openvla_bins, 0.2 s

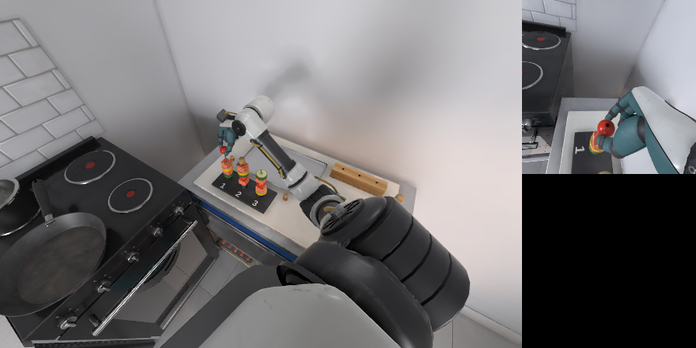R -135 -92 708, -32 75 57, -55 -64 54, 15, tips 15 24 124, 15 64 126, 7 44 67, -10 41 59, -22 41 53. Base. Head -43 50. Camera 689, 0 -63 -77

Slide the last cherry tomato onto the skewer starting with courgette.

128 134 136 128 128 128 1 128 128 128 128 128 128 128 128 128 128 128 128 128 128 128 128 128 128 128 128
